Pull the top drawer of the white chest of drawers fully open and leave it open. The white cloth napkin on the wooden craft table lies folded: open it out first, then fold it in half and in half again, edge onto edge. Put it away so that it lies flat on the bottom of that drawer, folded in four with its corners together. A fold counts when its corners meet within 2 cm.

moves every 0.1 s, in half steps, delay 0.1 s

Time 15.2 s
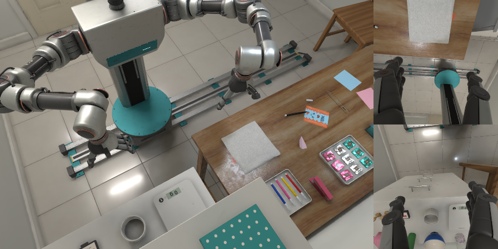C560 R436718342500600500587500549126t500425645i523574647m500574647r477574647e358672376 L554718402500600500413500451126t500576645i523426647m500426647r477426647e567672484

hold
Li500498499r500498499
Li500490495r500490495
Li500483491r500483491
Li500478487r500478487
Li500484490r500484490
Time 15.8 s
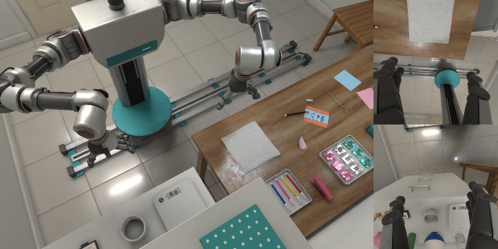C560 R436718342500600500587500549126t500425645i523574647m500574647r477574647e358672376 L554718403500600500413500451126t500576645i523415641m500426647r477415641e567672484

Li500489492r500489492
Li500492494r500492494
hold
Lt500499500m500501500
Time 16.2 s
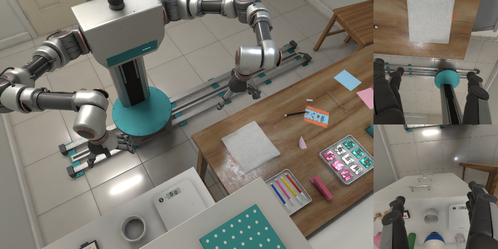C560 R436718342500600500587500549126t500425645i523574647m500574647r477574647e358672376 L554718403500600500413500451126t500576645i523399631m500426647r477399631e567672484

R498504500499504498500t500506500i500494500m500494500r500494500 L500502500500494500500t500494500i500499499m500506500
R492512498498508491500t500511500i500489500m500489500r500489500 L498504500500486500500t500488500m500512500
R489520495497514487500t500511500i500489500m500489500r500489500 L496506501500478500500t500488500m500512500
R485524494496518484500t500510499i500490499m500490499r500490499 L492506500500472500500t500490500m500511500
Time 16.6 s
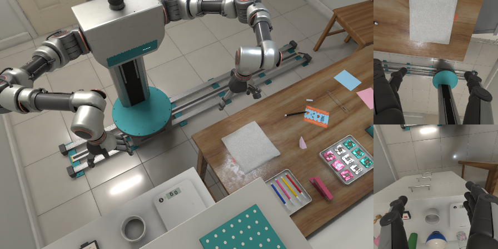C560 R435720342504600499589497545116t500432646i523566647m500566647r477566647e356673376 L554719403500600500417500445116t500568646i523398629m500435647r477397629e567672484

R483528494494522482500t500507499i500489499m500489499r500489499 L492506500500468500500t500492500m500511500
R481532493495524480500t500506500i500489500m500489500r500489500 L494508501500466500500t500494500m500511500
R481534493493524478500t500506500i500488500m500488500r500488500 L494508499500464500500t500494500m500511500
R481534493493524478500t500507500i500487500m500487500r500487500 L494510499500464500500t500494499m500511500
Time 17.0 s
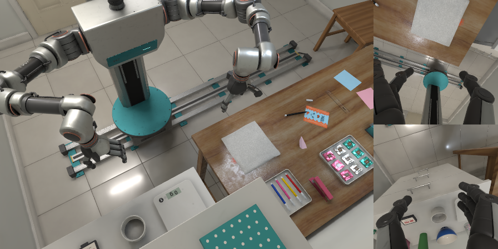C560 R432726340517598493594485529095t500440645i523553646m500553646r477553646e345678378 L552720403500600500433500426094t500559646i523397629m500448647r477397629e567672484

R481532493493524478500t500508500i500488500m500488500r500488500 L494510501500464500500t500493499m500511500
R481532493493524478500t500509500i500488500m500488500r500488500 L493510502500464500500t500492499m500511500
R481532495493524478500t500509499i500488500m500488500r500488500 L494508501500464500500t500491500m500512500
R483534496495524478500t500510500i500488500m500488500r500488500 L494508499500464500500t500491500m500512500
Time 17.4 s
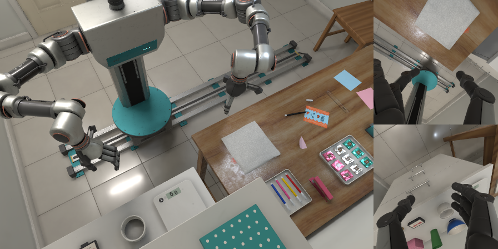C560 R428733338531594484595471513073t500448645i523539647m500539647r477539647e333686381 L551722403500600500456500410074t500552645i523397629m500460647r477397629e567673484

R481534493495524480500t500510500i500489500m500489500r500489500 L492508500500464500500t500491500m500512500
R481534493493524480500t500511500i500495500m500495500r500495500 L492508500500464500500t500491500m500512500e496492499
R483534494493524478500t500511500i500495500m500495500r500495500e458526527 L494508501500464500500t500491500m500513500
R483534494493524478500t500512500 L494508501500464500500t500489500m500512500
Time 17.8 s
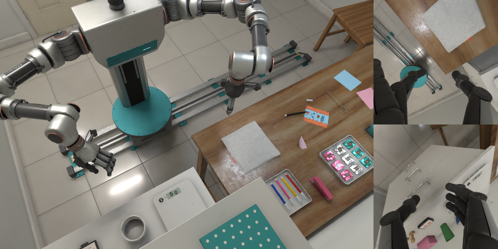C560 R425740337541587473590456497052t500459645i523528647m500528647r477528647e323693386 L549724402500600500482500402051t500542645i523397629m500474647r477397629e567672484

R481532493493524478500t500512500i500498500m500498500r500498500 L494510501500464500500t500488500m500506500
R481534493493524478500t500505499i500496499m500496499r500496499 L494510501500464500500t500488500m500505500
R483534494493524478500t500517495i500491498m500491498r500491498 L494510501500464500500t500488500
R483534494493524480500t500503500i500501500m500501500r500501500 L494508499500464500500t500487500
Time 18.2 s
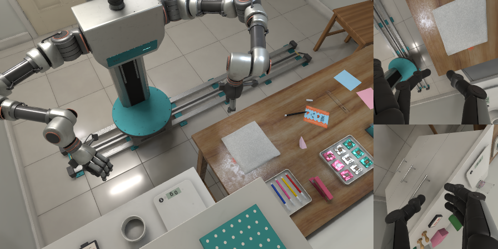C560 R421748335549578460579441484038t500469645i523525646m500525646r477525646e315700392 L548726403500600500510500401030t500530645i523397629m500483647r477397629e567672484

R483534494493524480500t500511497i500496499m500496499r500496499 L492508498500464502500t500498499m500503499
R483534494493524478500t500497502i500505501m500505501r500505501 L492510500500464502500t500490497i500503503m500517493r500502501
R483534496493524478500 L494510501502464500500t500497500i500501500m500500499r500500499
R483534496493526478500 L494508501502466500500t500496500m500497501r500499499
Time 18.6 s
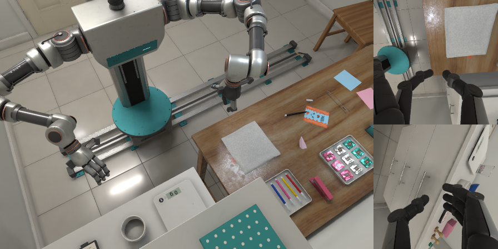C560 R417755333552567448565429473029t500476644i523523646m500523646r477523646e309705397 L546728402500600500537500407013t500522644i523398630m500491644r477399630e567672483

R483534494493526478500 L494508501500466500500t500498501i500499499m500491503
R483534492493524478500 L494510501500464500500t500492497i500499499m500510496r500501501
R485532492493524478500t500499500 L494508501500464500500t500484493i500501501m500526487r500506505e496492499
R485534494493524480500 L494508501500464500500t500499501i500496496m500497501r500500501e496490499
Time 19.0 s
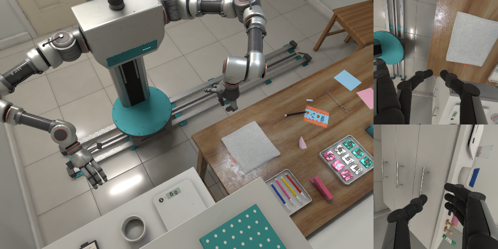C560 R413762331551556435547418466035t500473645i523526646m500526646r477526646e307710399 L545730403500600500561500421008t500516644i523401632m500491644r477398630e566672483

R486540490493524480500 L494508501500464500500i500496496
R489548485493524478500 L494508501500464500500t500505503i500496496
R498558477495520480500 L494510499500464500500i500497498
R508566469497514487500 L494510499500466500500r500499499
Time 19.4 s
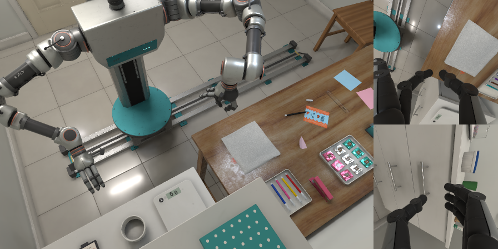C560 R411772328546545424527411463036t500473645i523526646m500526646r477526646e308715398 L543732403500600500580500441013t500516645i523401632m500486646r477398630e566670483

R513566464498508493500e539530468 L494508499500470500500i500496496
R517558465 L496506501500472500500i500498498
R516548469 L496506501500476500500
R514544477 L496504501500480500500
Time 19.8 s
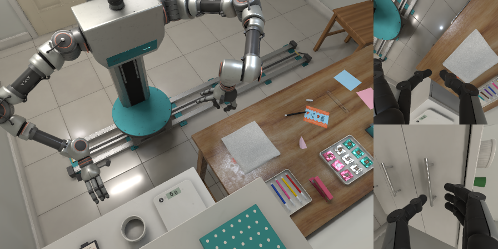C560 R414785321544542421521409463036t500473645i523526646m500526646r477526646e316722392 L542734402500600500592500461015t500517645i523398629m500484647r477398629e565670482

R511536480 L498504500500482500500
R508528483 L498504500500486500500
R507518489 L498502500500492500500
hold
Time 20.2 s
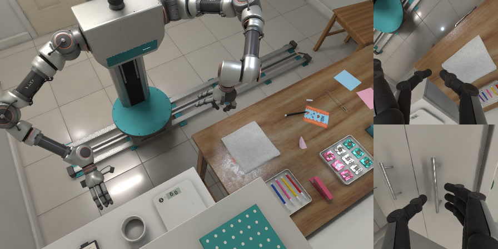C560 R416793317544542421521409463036t500473645i523526646m500526646r477526646e322727389 L541735402500600500596500472015t500517645i523397629m500484647r477398629e565670482

R500500500
hold
hold
R507506487
R516514467
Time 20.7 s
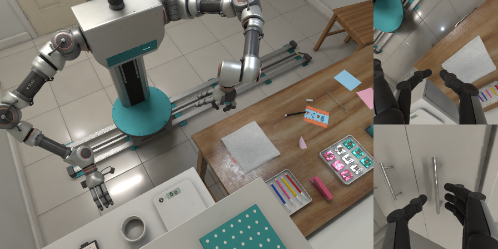C560 R416793316544542421521409463036t500473645i523526646m500526646r477526646e322728389 L541734402500600500596500472015t500517645i523397629m500484647r477398629e565670482

R521520458e534512480
R523520458
R519516464
R514512470
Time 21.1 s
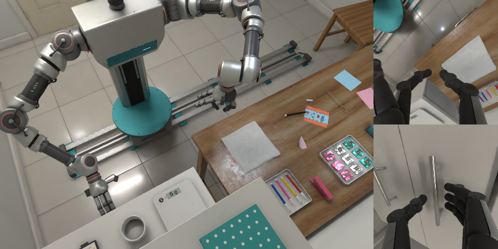C560 R421797308544542421521409463036t500473645i523526646m500526646r477526646e329730386 L541734402500600500596500472015t500517645i523397629m500484647r477398629e565670482

R509508482
hold
hold
Rt500501500
Rt500505500i500495500m500495500r500495500
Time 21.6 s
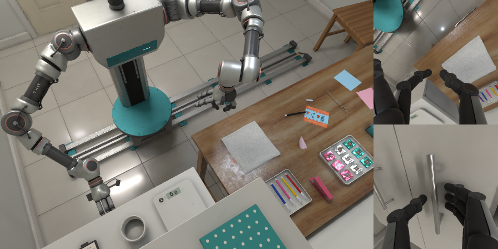C560 R423798304544542421521409463036t500473645i523526646m500526646r477526646e333732384 L541734402500600500596500472015t500517645i523397629m500484647r477398629e565670482

hold
Rt500505500
Rt500505500i500495500m500495500r500495500
Rt500505500i500496500m500496500r500496500
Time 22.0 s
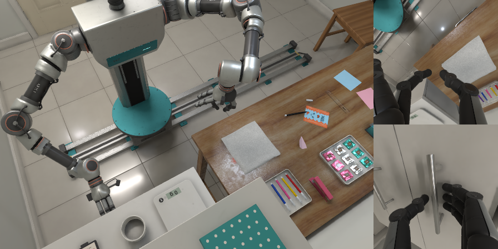C560 R423798304544542421521409463027t500477645i523521646m500521646r477521646e333732384 L541734402500600500596500472015t500517645i523397629m500484647r477398629e565670482

Rt500505500i500496500m500496500r500496500
Rt500505500i500495500m500495500r500495500
Rt500505500
Rt500505500i500495500m500495500r500495500
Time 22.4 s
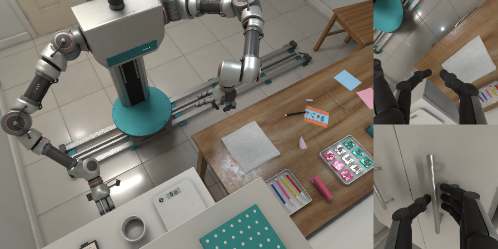C560 R423798304544542421521409463016t500482645i523517646m500517646r477517646e332732384 L541734402500600500596500472015t500517645i523397629m500484647r477398629e565670482

Rt500505500i500495500m500495500r500495500
Rt500505500i500495500m500495500r500495500
Rt500505500i500495500m500495500r500495500
Rt500505500i500495500m500495500r500495500
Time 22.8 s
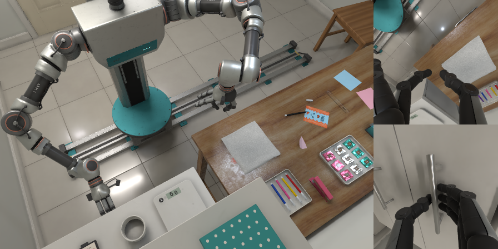C560 R423798304544542421521409463006t500488645i523511647m500511647r477511647e332732384 L541734402500600500596500472015t500517645i523397629m500484647r477398629e565670482

Rt500505500i500495500m500495500r500495500
Rt500501500i500495500m500495500r500495500
Rt500504498i500498499m500498499r500499499
Rt500516491i500494496m500493496r500494496
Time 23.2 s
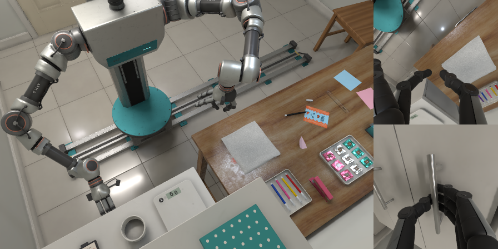C560 R423798304544542421521409463000t500490645i523506647m500507647r477506647e332732384 L541734402500600500596500472015t500517645i523397629m500484647r477398629e565670482

Rt500527483i500488493m500487493r500488493
Rt500533476i500485491m500483490r500484491
Rt500530478i500488494r500488494
Rt500529479i500489495m500481491
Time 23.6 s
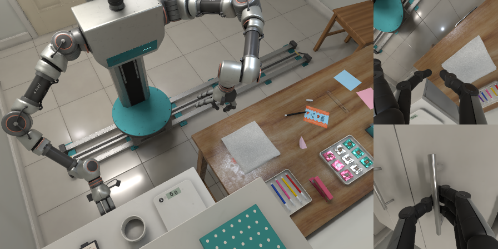C560 R423799304544542421521409463000t500496642i523500642m500507646r477500642e333733384 L541735402500600500596500472015t500517645i523397629m500484647r477398629e565670482

hold
hold
Rm500480490
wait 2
R495492513
R487492526
R477492542i500490494r500490495
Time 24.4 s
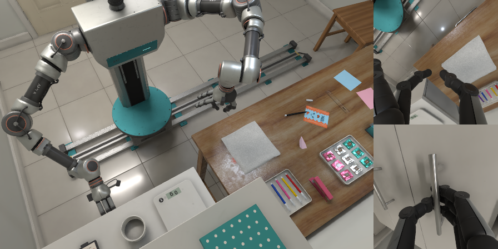C560 R423799305544542421521409463000t500497642i523499643m500508646r477500643e333733384 L542735402500600500596500472015t500517645i523397629m500484647r477398629e565670482

R469492558r500489494e460484519
R461492575i500489493e453480525
R457492584i500489494e447482532
R454492587e444480536
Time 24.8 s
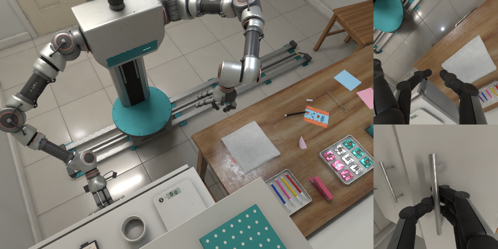C560 R416799316544542421521409463000t500497642i523499643m500508646r477500643e326731388 L542735402500600500596500472015t500517645i523397629m500484647r477398629e565670482

R451492591
R450492595
R450490595
R450490595 L499498504
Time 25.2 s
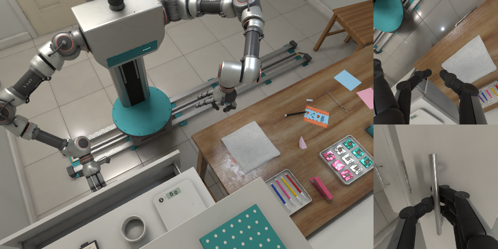C560 R408800331544542421521409463000t500497642i523499643m500508646r477500643e315728395 L542735402500600500596500472015t500517645i523397629m500484647r477398629e565670482

R450492595
R450492593r500489494
R451490591
R454490587
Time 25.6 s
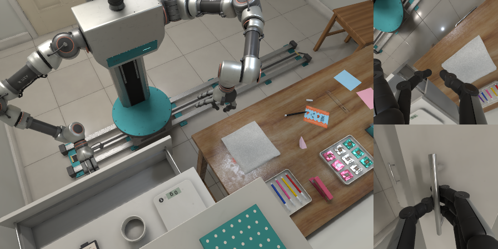C560 R396799352544542421521409463000t500497642i523499643m500508646r477499643e306724403 L542735402500600500596500472015t500517645i523397629m500484647r477398629e565670482

R457492582
R461492575
R465492568
R469490560
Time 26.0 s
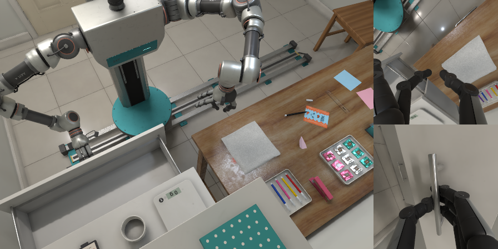C560 R388799367544542421521409463000t500497642i523499643m500508646r477499643e301720409 L541735402500600500596500472015t500517645i523397629m500484647r477398629e565670482

R472490553
R476492546
R480492540
R484492533
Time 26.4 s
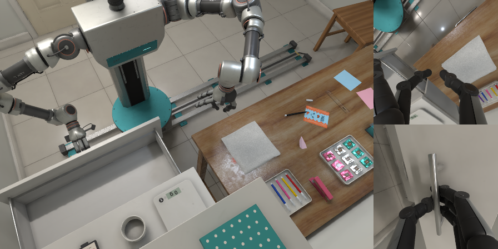C560 R383799376544542421521409463000t500497642i523499643m500508646r477499643e298717412 L542735402500600500596500472015t500517645i523397629m500484647r477398629e565670482

R487490526
R491490518
hold
hold
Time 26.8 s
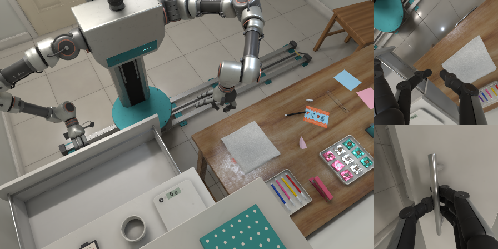C560 R381799379544542421521409463000t500497642i523499643m500508646r477499643e297716413 L541735402500600500596500472015t500517645i523397629m500484647r477398629e565670482

hold
R492492515
R491492520
R488492524
R485490527
R487490528i500488493
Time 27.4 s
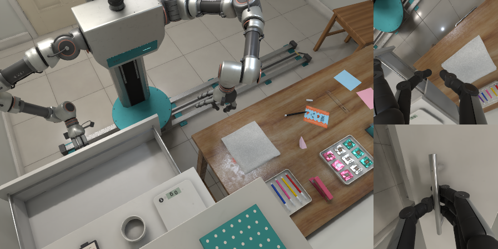C560 R381800379544542421521409463000t500497642i523500644m500508646r477500643e297716413 L542735402500600500596500472015t500517645i523397629m500484647r477398629e565670482

R487490528t500529479
Rr500487493
Rm500479490
R487492526t500523485i500490494m500484493r500490494
R494496515t500508496i500496498m500494498r500496498
R499498506t500499500i500500499m500500499r500500499
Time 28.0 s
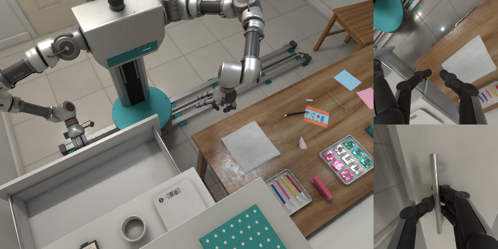C560 R381800379544542421521409463000t500497643i523501645m500509647r477501644e297716413 L542735402500600501596500472015t500517645i523397629m500484647r477398629e565670482

R499500504t500498500i500501500m500501500r500501500
Rt500498500i500502500m500501500r500502500
Rt500498500i500502500m500502500r500502500
Rt500494500i500507500m500505499r500507500
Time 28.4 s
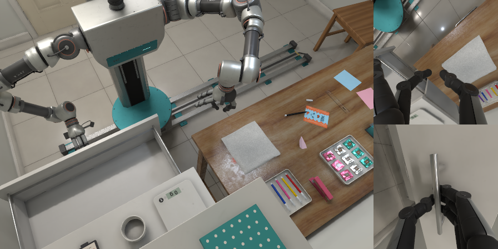C560 R381800379544542421521409463000t500494643i523504645m500510647r477504645e298717413 L541735402500600500596500472015t500517645i523397629m500484647r477398629e565670482

Rt500487501i500516501m500510500r500516501
Rt500481501i500521500m500515499r500524500
Rt500481501i500521501m500515500r500520501
R500498502t500486501i500513501m500509500r500512501
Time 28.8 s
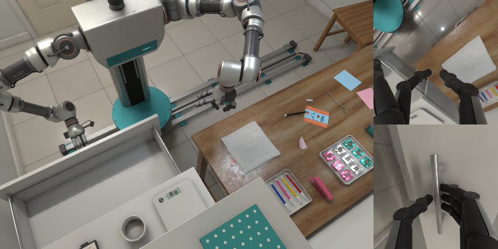C560 R381800380544542421521409463021t500482644i523519646m500521646r477521646e298717413 L541734402500600500596500472015t500517645i523397629m500484647r477398629e565670482

R493494511i500506501r500504501
R488490522
R485486529m500501500
R482486533
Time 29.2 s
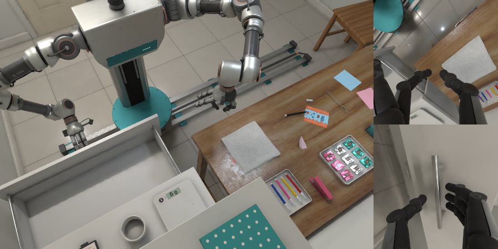C560 R379798383544542421521409463038t500472645i523528647m500527646r477528647e297715414 L541734402500600500596500472015t500517645i523397629m500484647r477398629e565670482

R482488531t500499500
R486488525
hold
R499500504
